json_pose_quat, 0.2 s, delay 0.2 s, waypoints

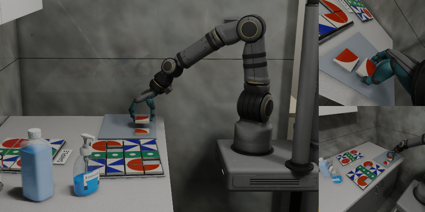R 446 -108 958, -1 0 -100, 100 -9 -1, 46, tips 13 10 104, 18 69 105, 4 69 105. Base. Camera 417 1590 1490, -2 -96 -27, -100 2 1
{"arm": {"position": [0.446, -0.108, 0.958], "rotation": [0.002, -0.739, -0.674, 0.002], "gripper": 0.046, "thumb": [0.013, 0.010, 0.104], "index": [0.018, 0.069, 0.105], "middle": [0.004, 0.069, 0.105]}, "base": [0.000, 0.000, 0.000]}

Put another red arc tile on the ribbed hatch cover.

{"arm": {"position": [0.489, 0.008, 0.966], "rotation": [-0.001, -0.710, -0.704, 0.002], "gripper": 0.032, "thumb": [0.014, 0.020, 0.104], "index": [0.018, 0.061, 0.105], "middle": [0.004, 0.064, 0.104]}}
